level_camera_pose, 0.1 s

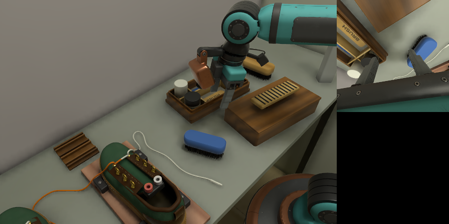R 127 497 615, -16 99 1, 25 5 -97, 67. Camera 629, -3 67 74, 100 4 0
R532624404484599501525505403067

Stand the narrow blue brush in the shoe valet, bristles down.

R528626387471595505484501401067
